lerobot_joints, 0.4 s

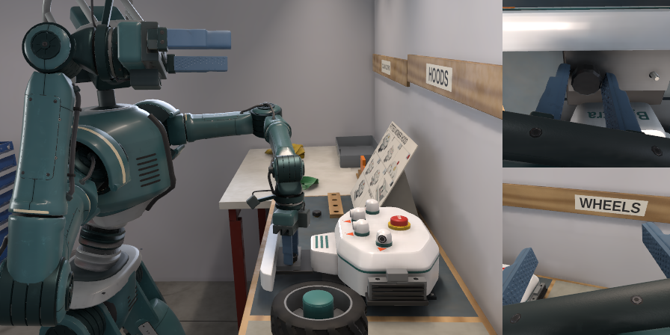R joints 42 67 34 122 -98 84 2, 374 -398 545, 97 22 -7, 23 -94 25, 110. L joints 92 16 -103 96 -88 77 -114, 423 11 73, -1 0 -100, 23 97 -1, 34. Torso joints 425. Base. Camera 499 -1030 550, -14 96 -24, 99 13 -7
{"right_j1.pos": 41.9, "right_j2.pos": 67.5, "right_j3.pos": 33.7, "right_j4.pos": 122.2, "right_j5.pos": -98.2, "right_j6.pos": 84.4, "right_j7.pos": 1.9, "right_grip.pos": 100, "left_j1.pos": 92.3, "left_j2.pos": 16.0, "left_j3.pos": -103.5, "left_j4.pos": 96.0, "left_j5.pos": -88.3, "left_j6.pos": 77.0, "left_j7.pos": -113.6, "left_grip.pos": 31, "t1.pos": 425.4, "forward.pos": 0.0, "left.pos": 0.0, "turn_left.pos": 0.0}

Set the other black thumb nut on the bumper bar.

{"right_j1.pos": 41.8, "right_j2.pos": 67.4, "right_j3.pos": 33.8, "right_j4.pos": 122.3, "right_j5.pos": -98.2, "right_j6.pos": 84.4, "right_j7.pos": 1.9, "right_grip.pos": 100, "left_j1.pos": 92.6, "left_j2.pos": 16.1, "left_j3.pos": -103.2, "left_j4.pos": 96.1, "left_j5.pos": -88.0, "left_j6.pos": 77.4, "left_j7.pos": -114.4, "left_grip.pos": 35, "t1.pos": 425.5, "forward.pos": 0.1, "left.pos": -0.2, "turn_left.pos": 0.0}
